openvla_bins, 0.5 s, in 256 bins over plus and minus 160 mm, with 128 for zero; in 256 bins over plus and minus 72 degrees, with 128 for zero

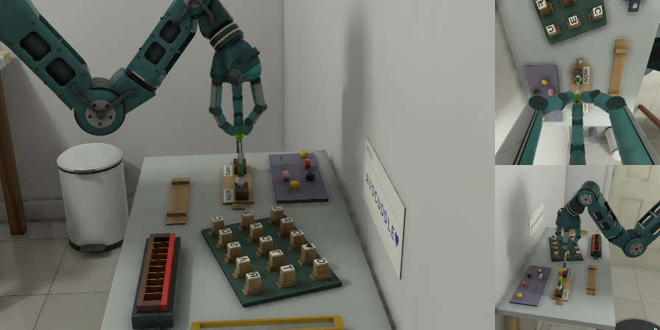R -16 -73 1301, 5 92 39, -87 -15 46, 12, tips 0 -14 153, 12 7 152, -13 7 153. Base. Camera 601, -3 -92 -40

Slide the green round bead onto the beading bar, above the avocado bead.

128 138 132 128 128 128 0 128 128 128 128 128 128 128 128 128 128 128 128
